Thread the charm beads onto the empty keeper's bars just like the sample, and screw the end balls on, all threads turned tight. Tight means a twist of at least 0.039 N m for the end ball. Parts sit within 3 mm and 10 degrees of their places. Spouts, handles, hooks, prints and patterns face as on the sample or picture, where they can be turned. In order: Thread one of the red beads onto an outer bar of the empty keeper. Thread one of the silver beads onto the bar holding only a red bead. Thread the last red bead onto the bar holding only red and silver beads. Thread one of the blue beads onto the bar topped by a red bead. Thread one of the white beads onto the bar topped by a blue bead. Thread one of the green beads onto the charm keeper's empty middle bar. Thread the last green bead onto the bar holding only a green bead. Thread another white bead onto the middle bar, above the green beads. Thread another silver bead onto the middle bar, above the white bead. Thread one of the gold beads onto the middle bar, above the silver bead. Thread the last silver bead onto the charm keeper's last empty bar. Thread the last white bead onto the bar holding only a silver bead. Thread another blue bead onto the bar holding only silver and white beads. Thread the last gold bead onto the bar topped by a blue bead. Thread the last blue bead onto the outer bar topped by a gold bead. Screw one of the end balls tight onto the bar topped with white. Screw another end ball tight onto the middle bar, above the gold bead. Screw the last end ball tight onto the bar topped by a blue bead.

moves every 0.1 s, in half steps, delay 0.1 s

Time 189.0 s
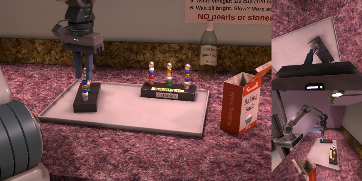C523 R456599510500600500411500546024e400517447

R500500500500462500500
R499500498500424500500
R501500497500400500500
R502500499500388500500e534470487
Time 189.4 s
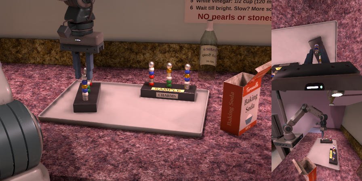C523 R456600510500600500402500518024e403514445

R500500500500384500500
R500498500500384500500
R500498500501382502500
R500500500501382502500
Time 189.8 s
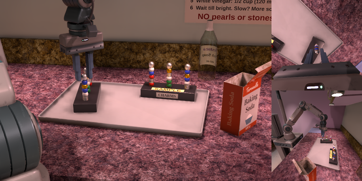C523 R456600510500600500421500438024e411507442

R500500500500384500500e533480489
R500500500500384500500
R500500500500382500500
R502498499500382500500
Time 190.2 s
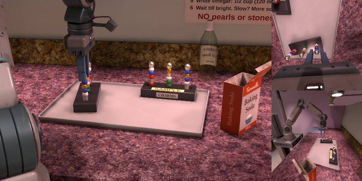C523 R456600510500600500498500400024e419502439

R500500500500384500500
R500500500500384500500
R500500500500382500500e526492493
R500500500500382500500
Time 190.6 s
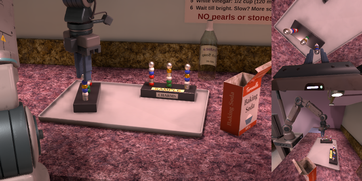C523 R456600510500600500576500435024e427499437

R499500498498384501500
R500498500498384501500
R500500500500382500500
R500500500500382500500
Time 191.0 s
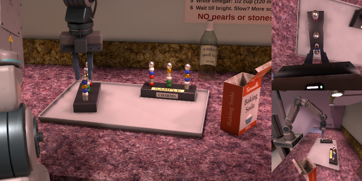C523 R456599510500600500599500517024e433498436

R500500500500384500500
R500500500500388500500
R500500500500404500500
R500500500500428500500e511498498
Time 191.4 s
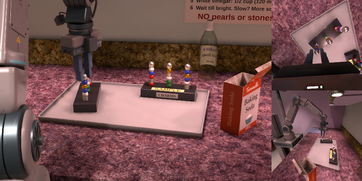C523 R456600510500600500551500586024e440497435

R500500500500458500500
R500500500500480500497
R500500500500494500496
hold
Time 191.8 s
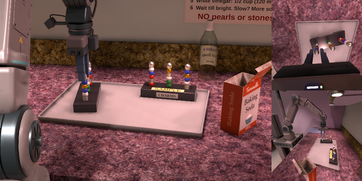C523 R456600510500600500516500599023e441496435

R500500500500500500497
hold
R500500500500500500497
hold
hold
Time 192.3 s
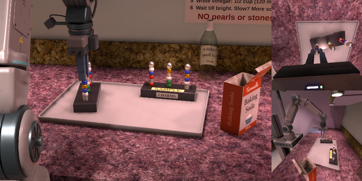C523 R456599510500600500515500599017e441496435

R500500500500504500500
R500500500500528500500
R500500500500556500500
R500500500500584500500
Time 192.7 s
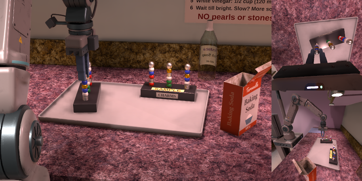C523 R456599510500600500529500596017e441496435

R502500499500606500500
R502500499500614500500
R502500499500616500500e468506505
R500500500500618500500
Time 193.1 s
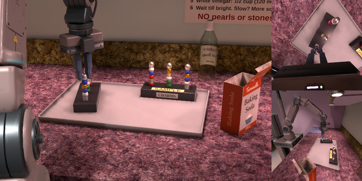C523 R456600510500600500588500547017e437497435

R499500498500618500500
R499500498500616500500
R499500498500616500500
R499500498500618500500e463510508
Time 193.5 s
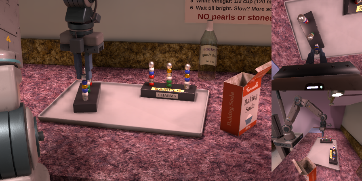C523 R456600510500600500593500462017e430498437

R499500498500618500500
R499500498499616498500
R499500498500616500500
R500500500500616500500
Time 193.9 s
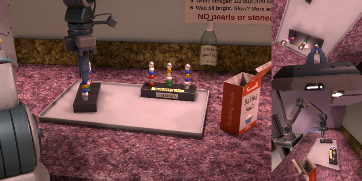C523 R456600510500600500530500405017e423501438

R500500500500616500500
R498500501500618500500e457524514
R498500501500618500500
R498500501500616500500
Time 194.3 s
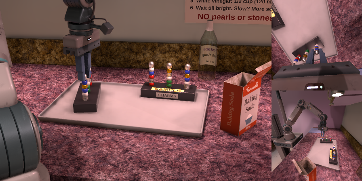C523 R456600510500600500445500416017e415505441

R500500500500616500500
R501500502500616500500
R501500502500614500500e459536518
R501500502500600500500
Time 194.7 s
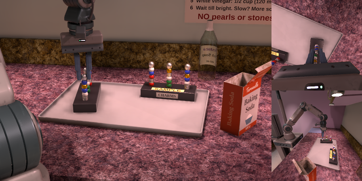C523 R456600509500600500401500488017e407510444

R501500502499580498500
R501500502500556500500
R501500502502536499500
hold
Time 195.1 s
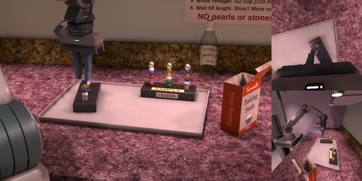C523 R456600509499600500409500541017e401516446

R503500501500504500500
hold
hold
R503500501499498498508
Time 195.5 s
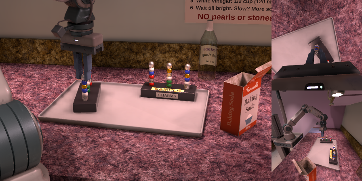C523 R456600509499600500411499545017e400517446

hold
hold
R500500500
R500500500500478500500
